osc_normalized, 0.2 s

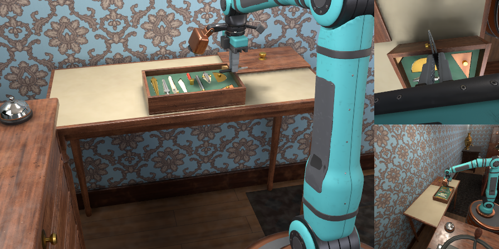R 654 -137 90, 0 -1 -100, -98 22 0, 9. Camera -411 651 688, 74 -42 -53, -50 -87 -2

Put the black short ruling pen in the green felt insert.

[0.074, 0.215, 0.003, 0.015, 0.003, 0.477, 0.85]
